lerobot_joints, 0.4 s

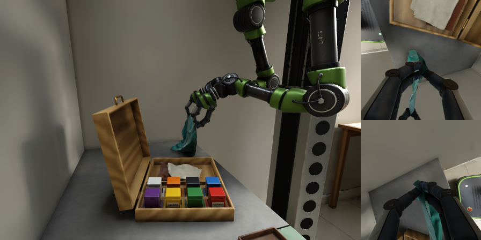R joints -19 -34 128 -50 -47 -143, 380 -249 185, 34 -35 -87, -92 5 -38, 0, tips 0 -5 146, 12 4 147, -12 3 147. L joints -54 -18 121 -46 -62 -112, 376 -29 186, 33 -20 -92, 94 8 32, 0, tips 0 5 146, 12 -4 147, -12 -4 147. Torso joints 757. Base. Camera 530 827 399, -8 -97 -22, -100 9 0
{"right_j1.pos": -18.6, "right_j2.pos": -33.7, "right_j3.pos": 127.8, "right_j4.pos": -49.7, "right_j5.pos": -46.9, "right_j6.pos": -142.6, "right_grip.pos": 0, "right_thumb_x.pos": 0.0, "right_thumb_y.pos": -5.1, "right_thumb_z.pos": 145.8, "right_index_x.pos": 11.5, "right_index_y.pos": 4.3, "right_index_z.pos": 146.9, "right_middle_x.pos": -11.5, "right_middle_y.pos": 2.9, "right_middle_z.pos": 147.4, "left_j1.pos": -53.6, "left_j2.pos": -18.0, "left_j3.pos": 120.7, "left_j4.pos": -45.7, "left_j5.pos": -62.3, "left_j6.pos": -112.0, "left_grip.pos": 0, "left_thumb_x.pos": 0.0, "left_thumb_y.pos": 4.7, "left_thumb_z.pos": 145.6, "left_index_x.pos": 11.5, "left_index_y.pos": -3.8, "left_index_z.pos": 146.6, "left_middle_x.pos": -11.5, "left_middle_y.pos": -4.1, "left_middle_z.pos": 146.7, "t1.pos": 757.3, "forward.pos": 0.0, "left.pos": 0.0, "turn_left.pos": 0.0}

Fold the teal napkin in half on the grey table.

{"right_j1.pos": -18.6, "right_j2.pos": -33.2, "right_j3.pos": 136.6, "right_j4.pos": -43.7, "right_j5.pos": -54.0, "right_j6.pos": -151.5, "right_grip.pos": 0, "right_thumb_x.pos": 0.0, "right_thumb_y.pos": 11.3, "right_thumb_z.pos": 136.9, "right_index_x.pos": 11.5, "right_index_y.pos": -8.1, "right_index_z.pos": 141.0, "right_middle_x.pos": -11.5, "right_middle_y.pos": -11.8, "right_middle_z.pos": 140.3, "left_j1.pos": -53.7, "left_j2.pos": -15.9, "left_j3.pos": 128.5, "left_j4.pos": -42.1, "left_j5.pos": -70.3, "left_j6.pos": -119.9, "left_grip.pos": 0, "left_thumb_x.pos": 0.0, "left_thumb_y.pos": -11.6, "left_thumb_z.pos": 136.4, "left_index_x.pos": 11.5, "left_index_y.pos": 9.3, "left_index_z.pos": 140.4, "left_middle_x.pos": -11.5, "left_middle_y.pos": 8.9, "left_middle_z.pos": 140.7, "t1.pos": 757.3, "forward.pos": 0.1, "left.pos": 0.0, "turn_left.pos": 0.0}
